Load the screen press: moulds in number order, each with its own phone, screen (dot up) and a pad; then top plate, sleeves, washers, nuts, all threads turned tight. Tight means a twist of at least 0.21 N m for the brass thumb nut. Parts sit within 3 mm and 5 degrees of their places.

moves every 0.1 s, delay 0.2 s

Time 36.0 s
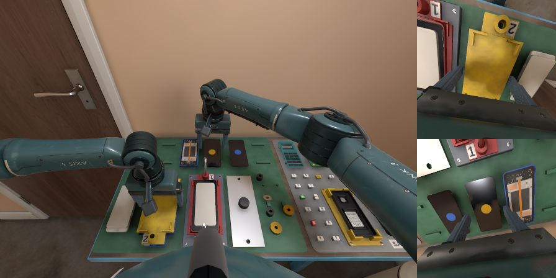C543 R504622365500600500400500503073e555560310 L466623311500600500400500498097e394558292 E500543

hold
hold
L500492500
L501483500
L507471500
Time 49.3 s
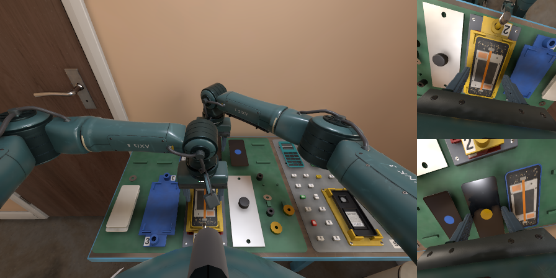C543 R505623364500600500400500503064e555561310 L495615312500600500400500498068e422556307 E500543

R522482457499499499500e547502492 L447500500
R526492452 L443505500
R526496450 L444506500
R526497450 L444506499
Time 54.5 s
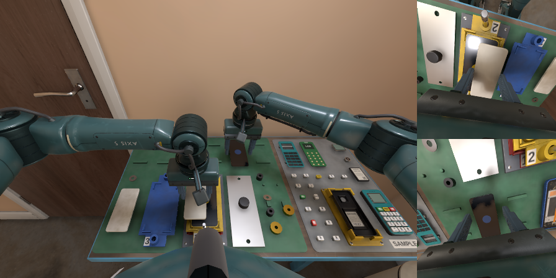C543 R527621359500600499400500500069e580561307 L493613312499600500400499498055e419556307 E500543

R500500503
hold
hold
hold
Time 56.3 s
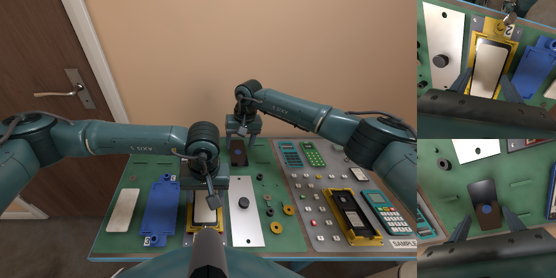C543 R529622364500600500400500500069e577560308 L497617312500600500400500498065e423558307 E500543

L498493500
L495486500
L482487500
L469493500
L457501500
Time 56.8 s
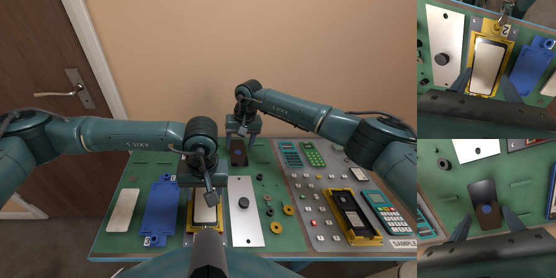C543 R528622364500600500400500500069e577560308 L495613312500600500400500498065e421557307 E500543

L451506500500500500535
L451509500
L457510500
L472512500
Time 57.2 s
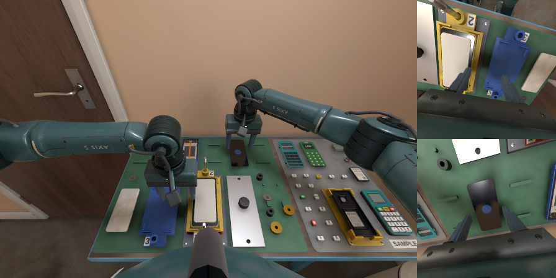C543 R529622364500600500400500500069e577560308 L476614312500600500400500498071e405555301 E500543

L487513500
L496509500
hold
hold
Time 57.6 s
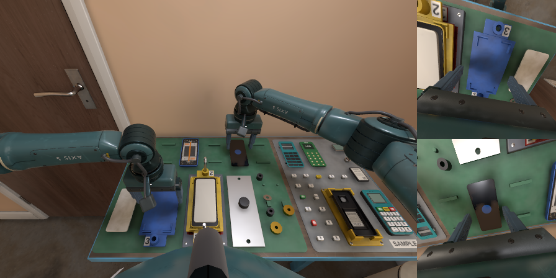C543 R529622364500600500400500500069e577560308 L466619311500600500400500498100e394556293 E500543

hold
L501505501
L500511500
L500516500
L500517500
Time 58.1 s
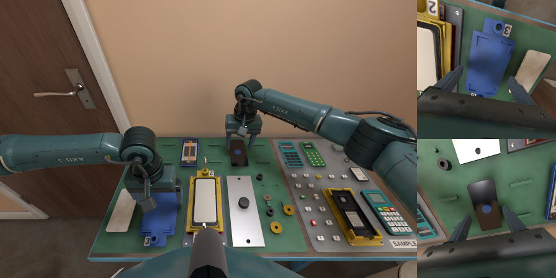C543 R529622364500600500400500500069e577560308 L466621312500600500400500498100e394557293 E500543

L500514500
L500509500
hold
L500501500
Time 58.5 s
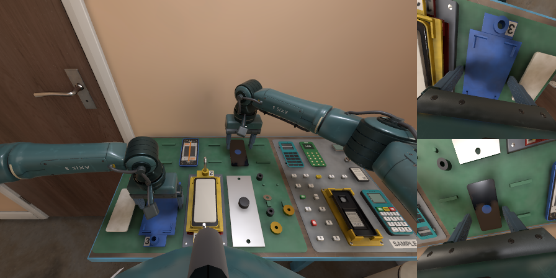C543 R528622364500600500400500500069e577560308 L466627311500600500400500498100e395560292 E500543

L500500500500501500482
hold
hold
hold
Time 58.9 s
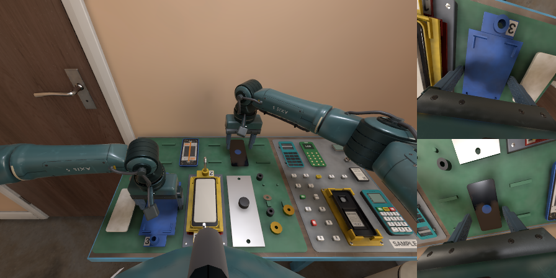C543 R528622364500600500400500500069e577560308 L466628312500600500400500499095e395561292 E500543

hold
hold
L500492500e499493501
L501481500e498488502
L505467500e501484505
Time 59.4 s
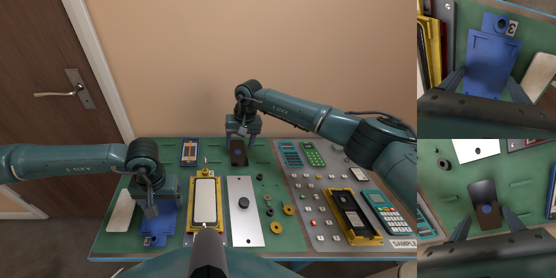C543 R529622364500600500400500500069e577560308 L466628311500600500400500499091e395561292 E500543

L511457500e505481509
L522454500
L533459500
L543468501499499500500
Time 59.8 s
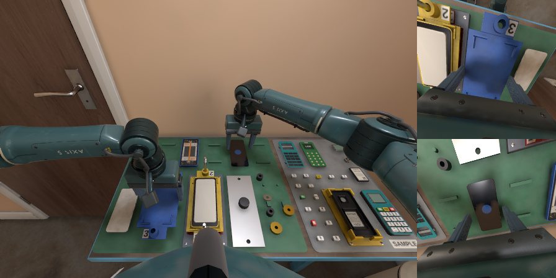C543 R529622364500600500400500500069e577560308 L469612312500600500400500499091e396554294 E500543

L547476500
L545482500
L538487500
L525498500
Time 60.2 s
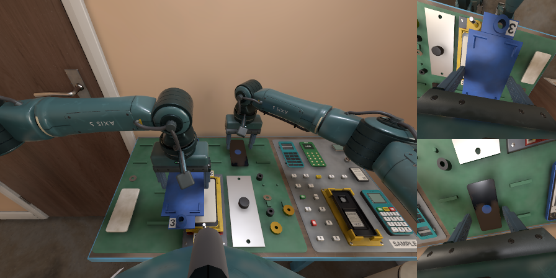C543 R528622364500600500400500500069e577560308 L488599312500600499400500498091e411548305 E500543

L512507500
L503508500
hold
hold
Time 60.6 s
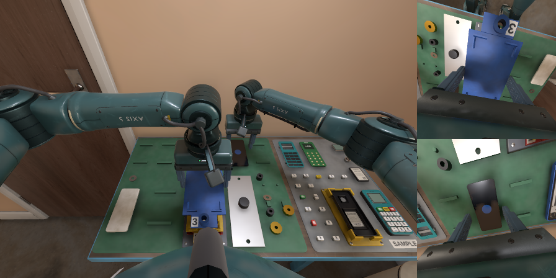C543 R528622364500600500400500500069e577560308 L497599312500600499400500498091e422548309 E500543

hold
L500501500
L500502500500501500500
L500507500
L500511500
L500513500
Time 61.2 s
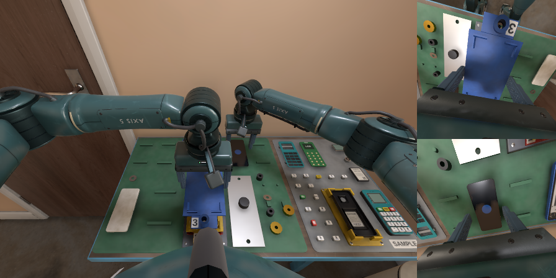C543 R528622364500600500400500500069e577560308 L497600312500600500400500499091e422548309 E500543

L500512500
L500509500
L500505500
hold
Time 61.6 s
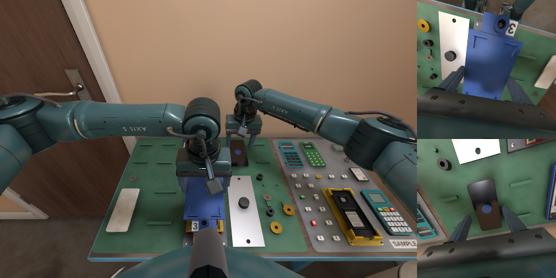C543 R529622364500600500400500500069e577560308 L497605312500600499400500499091e422551308 E500543

hold
hold
L500505500
L500512500
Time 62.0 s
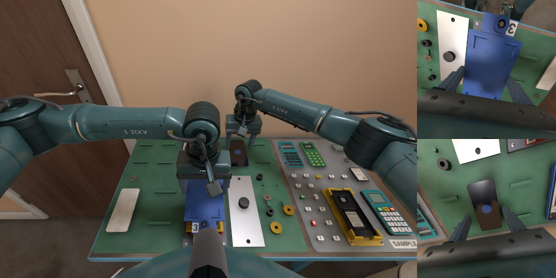C543 R529622364500600500400500500069e577560308 L497607312500600500400500499091e422552308 E500543

L500518499
L500520500
L500518500
L500512500
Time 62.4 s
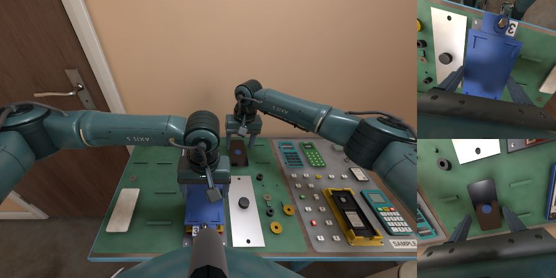C543 R529622364500600500400500500069e577560308 L497612312500600499400500499091e422554308 E500543

L500505500
L500501500500500500510
L500501500500500500509
hold
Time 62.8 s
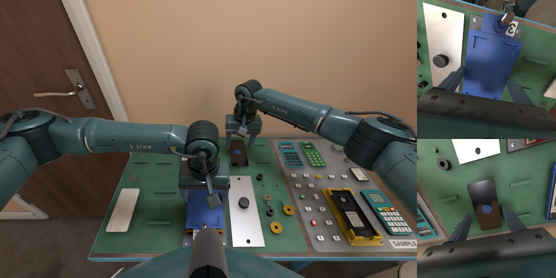C543 R529622364500600500400500500069e577560308 L497617312500600500400500499092e422557308 E500543

hold
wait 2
L500492500
L499483500500500500473
L496472502
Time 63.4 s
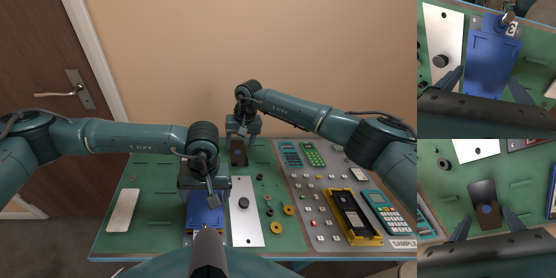C543 R529622364500600500400500500069e577560308 L497617312500600500400500499100e422557308 E500543

L491466503
L483473506
L476485509
L477494509
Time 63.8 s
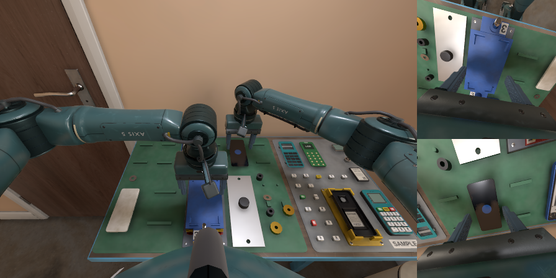C543 R528622364500600500400500500069e577560308 L495606312500600500400500499082e420551308 E500543

L480499511
L480502523
L481503536
L489505545
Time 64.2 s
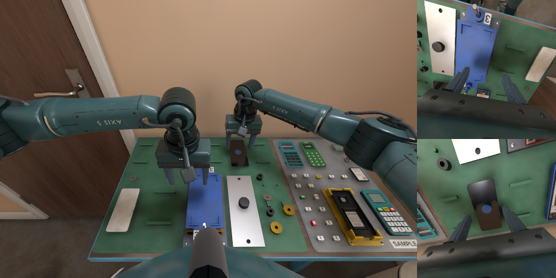C543 R529622364500600500400500500069e577560308 L485602316500600500400500499073e411549305 E500543

L498506550
L502506551501500501500
L502506552
L502507552
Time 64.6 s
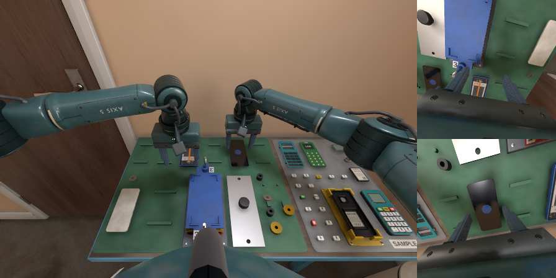C543 R529622364500600500400500500069e577560308 L480604335501600499400501499073e412549305 E500543

L503511549
L503522539
L502531528501499500500
L501530515
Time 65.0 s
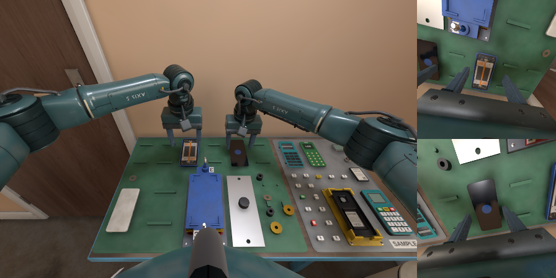C543 R529622364500600500400500500069e577560308 L481607356500600499400500499073e423550309 E500543

L501521505
L501511500
hold
L501500500
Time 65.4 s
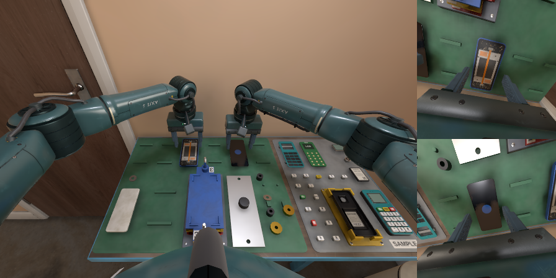C543 R529622364500600500400500500069e577560308 L481618364500600500400500498073e430555310 E500543

hold
L501501500
L501504500
L501509500
L500512499
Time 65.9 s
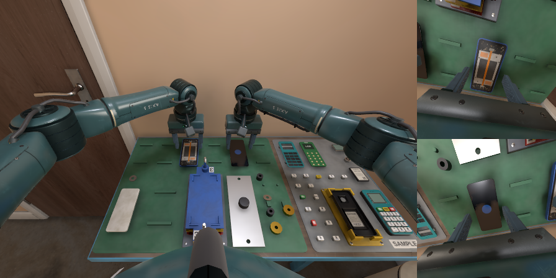C543 R529622364500600500400500500069e577560308 L481620364500600500400500498073e431556310 E500543

L500514499
L500512500
L500508500
L500504500
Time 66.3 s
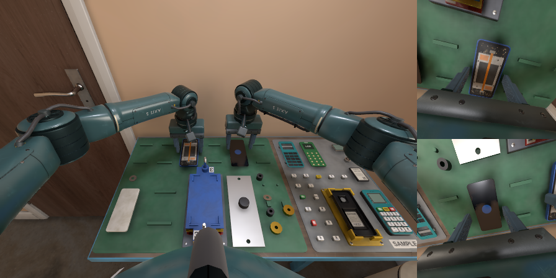C543 R529622364500600500400500500069e577560308 L482625364500600500400500498073e432558309 E500543

hold
hold
L500500500500500500485
hold
hold
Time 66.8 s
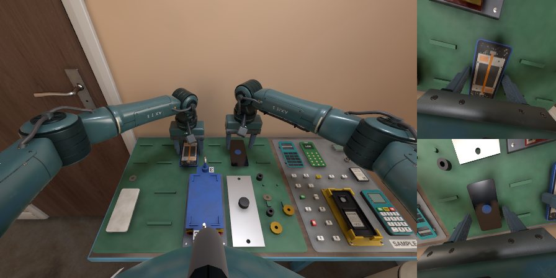C543 R528622364500600500400500500069e577560308 L482626364500600500400500498073e432559309 E500543

hold
hold
L500500500500500500492
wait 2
L500492500
L500483499
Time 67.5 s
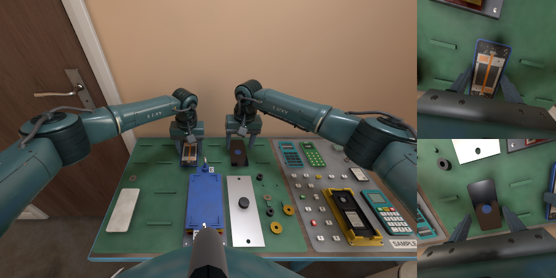C543 R529622364500600500400500500069e577560308 L481626364500600500400500498065e432559309 E500543

L500469494
L499460487
L498462475
L498472462
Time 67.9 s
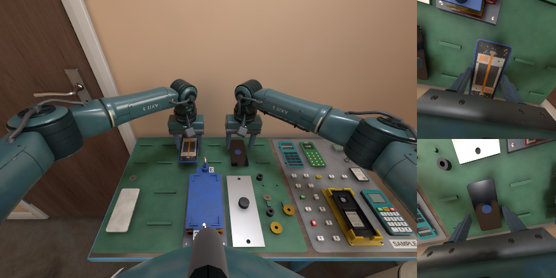C543 R528622364500600500400500500069e577560308 L482617362500600500400500498065e430556309 E500543

L498484453
L498493449
L498498447
L498500447
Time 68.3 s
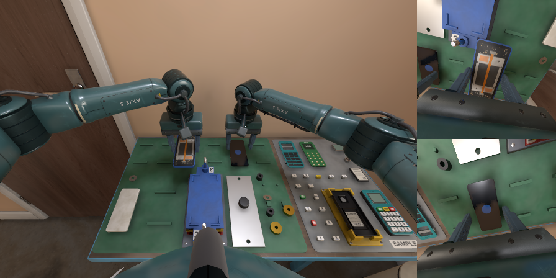C543 R529622364500600500400500500069e577560308 L481606345500600501400500498065e418550307 E500543

L498501447
L500502449
L511503457
L523504469499500499500e515502507
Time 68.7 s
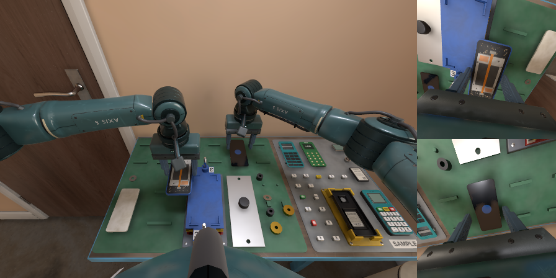C543 R529622364500600500400500500069e577560308 L480606323500600501400500498065e409551303 E500543

L535505483
L538506495499501500500
L528509499
L515510500
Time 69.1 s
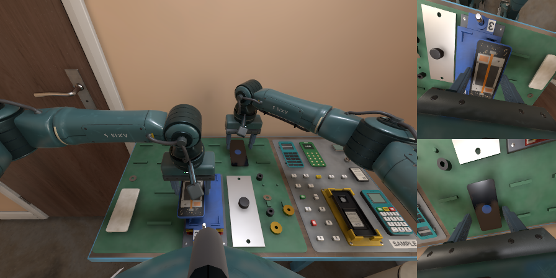C543 R529622364500600500400500500069e577560308 L491608312500600500400500498065e414552306 E500543

L505507500
hold
hold
hold
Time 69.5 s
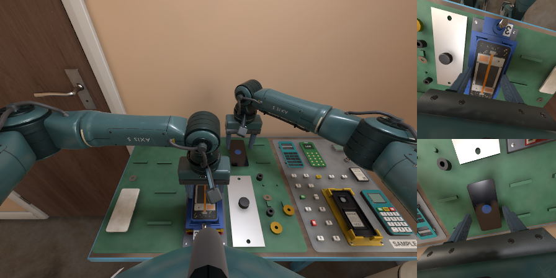C543 R529622364500600500400500500069e577560308 L497612312500600500400500499065e423554308 E500543

R500504500 L500502500
R500508500 L500504500
R500512500 L500506500
R500513501 L500506500
R500511501 L500505500
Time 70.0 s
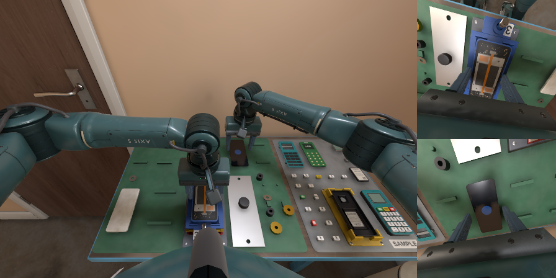C543 R529625364500600500400500500069e577561308 L497613312500600500400500499065e422555308 E500543

R500508500
L500501500
R500502500
R500500500500500500486 L500501500500500500510
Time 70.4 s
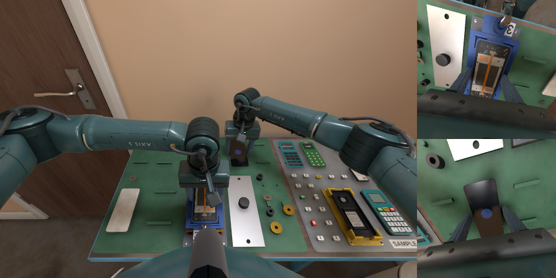C543 R529629365500600500400500500069e576563307 L497614312500600500400500499065e422556308 E500543

R500500500 L500501500499500500508
hold
hold
hold
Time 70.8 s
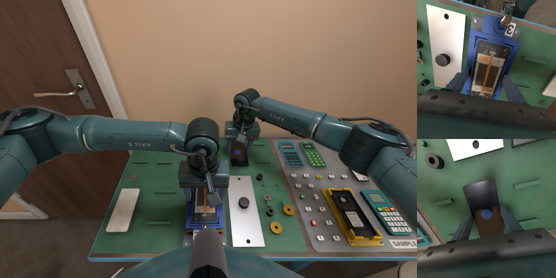C543 R529629364500600500400500500061e576563307 L497615312500600500400500499073e422556308 E500543

R500500500500500500494
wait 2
R500491499 L500492500
R499481497 L498484500500500500492
R496469488 L491475500
R492463477 L482472499
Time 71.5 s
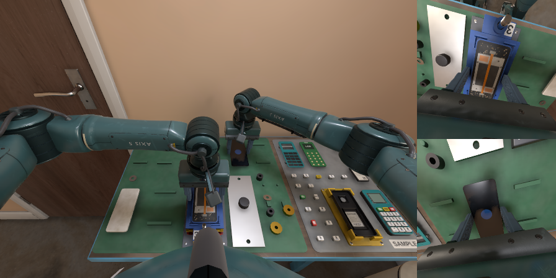C543 R529628364500600500400500500060e576563307 L497614312500600499400500499073e422555308 E500543

R487470463e517495496 L469481499
R483484453 L457497498
R482493448 L451508498
R481495446499500499500 L450513498
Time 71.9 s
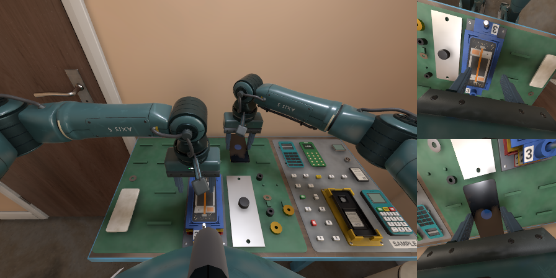C543 R525614355500600501400500500060e582558307 L489604311500600500400500499065e414550306 E500543

R481497446 L450514498500500501500
R480497447 L450514498
R480497448 L451515498
R478498452 L451515498
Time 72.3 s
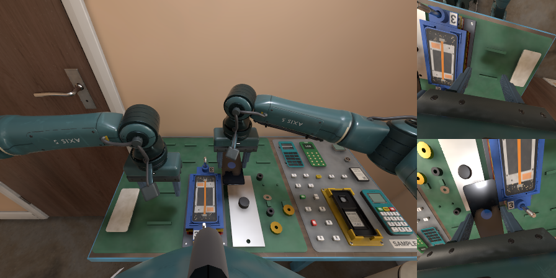C543 R517611332500600501400500500060e586560305 L467608310500600500400500499065e394551294 E500543

R470499468 L454514499
R464500484 L460515499
R472504495500501500500 L475515499
R484508499 L489515499
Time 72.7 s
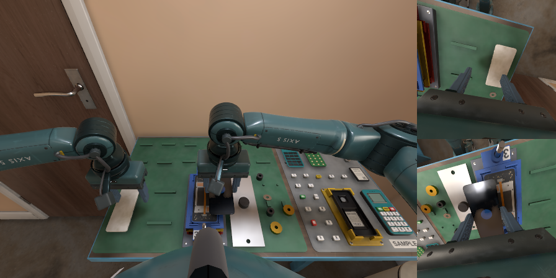C543 R506610313500600500400500500060e580562307 L446614309500600499400500499065e379552278 E500543

R495507500 L497509500
R499503500
hold
hold
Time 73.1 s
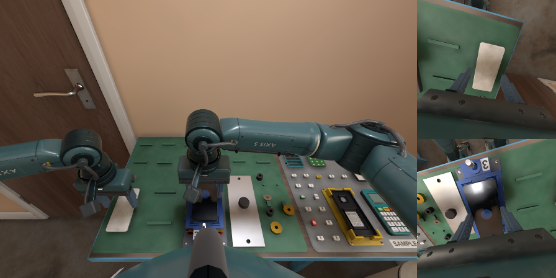C543 R498612312500600500400500501060e572563308 L439620309500600499400500499065e376553272 E500543

R500499501
L501501500
R500503501 L500507500
R500506500 L500514500e500501501
R500505500 L500515500
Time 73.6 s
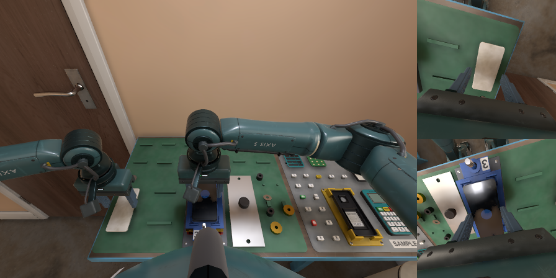C543 R498612312500600500400500501060e572563308 L440620309500600500400500499065e376553272 E500543

R500503500 L500512500
L500507500
hold
hold
